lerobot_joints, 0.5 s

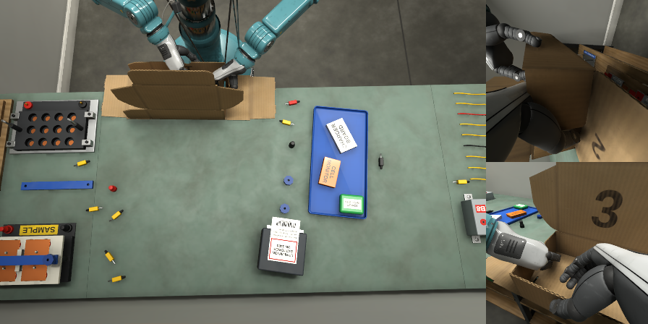R joints 9 16 -45 117 9 -62 63, 363 30 64, -8 59 -80, 100 3 -8, 30, tips 15 24 125, 21 69 126, 4 69 126. L joints 18 38 -47 104 40 -29 -62, 451 111 18, 69 -3 -73, 1 100 -3, 0, tips 14 -35 124, 20 -48 123, 5 -51 124. Torso joints 355. Base. Camera 898 159 1007, -24 1 -97, 2 100 0
{"right_j1.pos": 9.5, "right_j2.pos": 16.3, "right_j3.pos": -45.1, "right_j4.pos": 116.8, "right_j5.pos": 8.8, "right_j6.pos": -61.7, "right_j7.pos": 63.4, "right_grip.pos": 31, "right_thumb_x.pos": 15.0, "right_thumb_y.pos": 24.2, "right_thumb_z.pos": 124.8, "right_index_x.pos": 20.9, "right_index_y.pos": 69.2, "right_index_z.pos": 125.6, "right_middle_x.pos": 3.9, "right_middle_y.pos": 69.2, "right_middle_z.pos": 125.6, "left_j1.pos": 18.2, "left_j2.pos": 37.8, "left_j3.pos": -47.5, "left_j4.pos": 104.5, "left_j5.pos": 40.1, "left_j6.pos": -29.2, "left_j7.pos": -62.3, "left_grip.pos": 0, "left_thumb_x.pos": 13.9, "left_thumb_y.pos": -35.1, "left_thumb_z.pos": 124.1, "left_index_x.pos": 20.1, "left_index_y.pos": -47.8, "left_index_z.pos": 123.4, "left_middle_x.pos": 4.6, "left_middle_y.pos": -50.9, "left_middle_z.pos": 123.9, "t1.pos": 354.9, "forward.pos": 0.0, "left.pos": 0.0, "turn_left.pos": 0.0}

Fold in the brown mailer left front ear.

{"right_j1.pos": 9.5, "right_j2.pos": 17.0, "right_j3.pos": -45.0, "right_j4.pos": 117.1, "right_j5.pos": 9.2, "right_j6.pos": -61.5, "right_j7.pos": 63.5, "right_grip.pos": 29, "right_thumb_x.pos": 15.8, "right_thumb_y.pos": 25.8, "right_thumb_z.pos": 124.4, "right_index_x.pos": 20.7, "right_index_y.pos": 69.5, "right_index_z.pos": 125.5, "right_middle_x.pos": 4.0, "right_middle_y.pos": 69.4, "right_middle_z.pos": 125.4, "left_j1.pos": 17.7, "left_j2.pos": 37.6, "left_j3.pos": -47.9, "left_j4.pos": 103.1, "left_j5.pos": 39.5, "left_j6.pos": -27.6, "left_j7.pos": -63.2, "left_grip.pos": 0, "left_thumb_x.pos": 16.0, "left_thumb_y.pos": -45.4, "left_thumb_z.pos": 120.9, "left_index_x.pos": 20.1, "left_index_y.pos": -44.8, "left_index_z.pos": 122.3, "left_middle_x.pos": 4.7, "left_middle_y.pos": -50.2, "left_middle_z.pos": 123.5, "t1.pos": 354.4, "forward.pos": 0.1, "left.pos": 0.2, "turn_left.pos": 0.0}
